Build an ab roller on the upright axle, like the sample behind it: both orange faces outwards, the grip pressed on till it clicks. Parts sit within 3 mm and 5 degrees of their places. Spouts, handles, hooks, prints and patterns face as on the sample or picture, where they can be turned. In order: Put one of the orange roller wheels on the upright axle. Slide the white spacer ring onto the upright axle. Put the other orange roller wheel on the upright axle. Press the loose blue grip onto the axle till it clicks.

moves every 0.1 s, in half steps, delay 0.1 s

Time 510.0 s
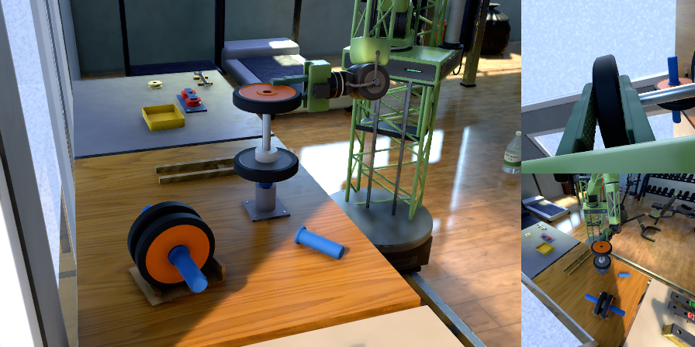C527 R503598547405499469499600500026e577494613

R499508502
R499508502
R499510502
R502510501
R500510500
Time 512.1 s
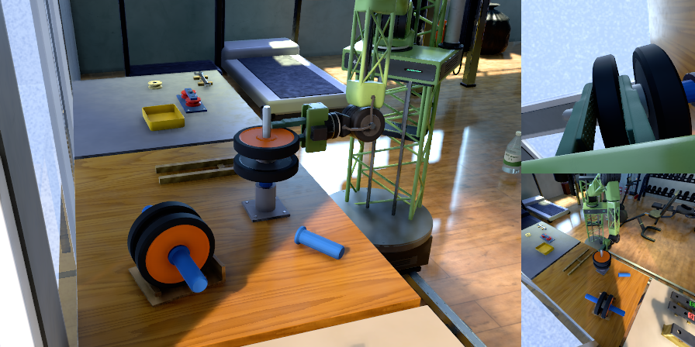C527 R503625547405500469500600500026e573514601

hold
hold
R500500500500500500511
hold
hold
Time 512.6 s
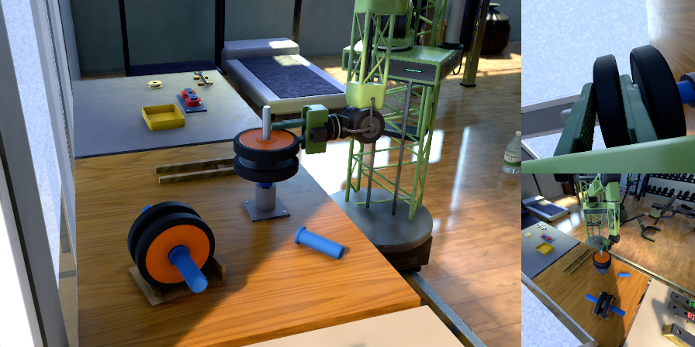C527 R503626547405500469500600500033e573515601

hold
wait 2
R512500504
R524500508
R545500514
R557500518
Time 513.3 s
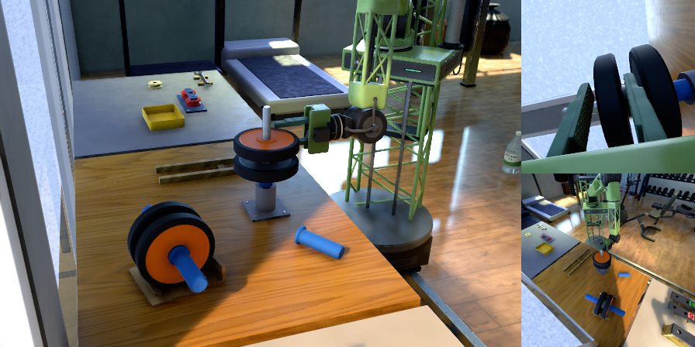C527 R506626548405500469500600501037e575515600

R558496516501500498500
R543494510505500496500
R532492501511498488500
R526490492516498482500
R522486484521496478500
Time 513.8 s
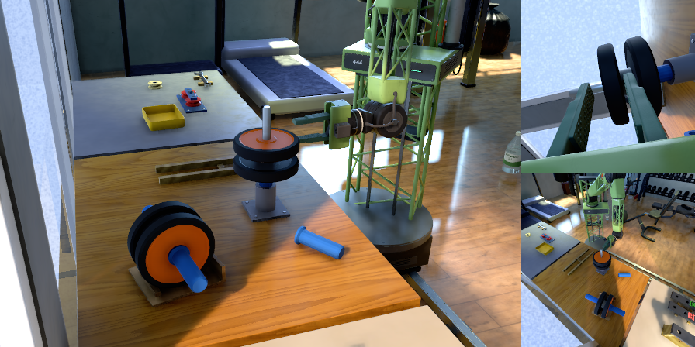C527 R518625551405506468504600505037e584510601

R521490473526494475500
R515490464526494472500
R513492457526494472510
R513500450527494471500
R514502445527494471500
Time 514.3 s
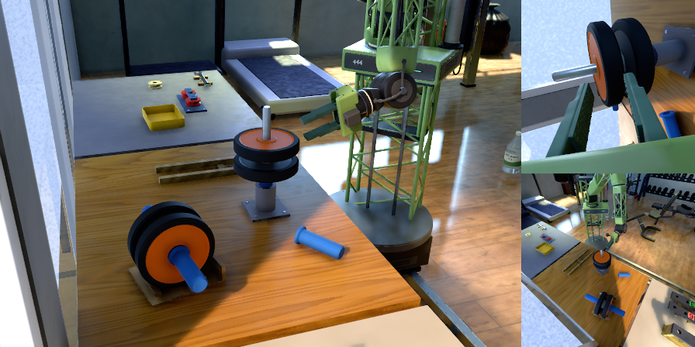C527 R523622543411534468525593527041e588495609

R516506439528494473500
R518512433528494473500
R517520430525494474500
R516528432524492475500
R515538434525492477500
